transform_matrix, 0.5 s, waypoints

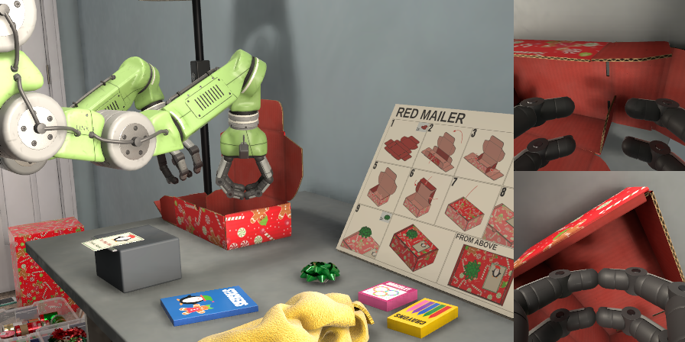R 574 -23 848, 4 16 -99, -89 46 4, 0, tips 18 -7 131, 18 6 131, -18 4 131, -18 -11 131. L 538 168 859, 27 -32 -91, 7 95 -32, 39, tips 19 28 131, 18 -28 131, -18 -28 130, -18 28 131. Base. Camera -95 -1250 1169, 49 85 -19, 86 -50 -5
right matrix: -0.461 -0.887 0.037 0.574 -0.873 0.461 0.161 -0.023 -0.160 0.042 -0.986 0.848; gripper: 0.000; thumb: 0.018 -0.007 0.131; index: 0.018 0.006 0.131; middle: -0.018 0.004 0.131; ring: -0.018 -0.011 0.131
left matrix: -0.961 0.068 0.267 0.538 -0.023 0.947 -0.322 0.168 -0.275 -0.315 -0.908 0.859; gripper: 0.039; thumb: 0.019 0.028 0.131; index: 0.018 -0.028 0.131; middle: -0.018 -0.028 0.130; ring: -0.018 0.028 0.131
base: 0.000 0.000 0.000

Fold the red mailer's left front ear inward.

right matrix: -0.010 -1.000 -0.002 0.572 -0.977 0.010 0.211 -0.014 -0.211 0.004 -0.977 0.813; thumb: 0.018 -0.003 0.130; index: 0.018 0.002 0.129; middle: -0.018 0.001 0.129; ring: -0.018 -0.005 0.129
left matrix: -0.999 0.017 0.045 0.470 -0.007 0.872 -0.489 0.172 -0.048 -0.489 -0.871 0.855; gripper: 0.040; middle: -0.018 -0.027 0.131
base: 0.000 0.000 0.001
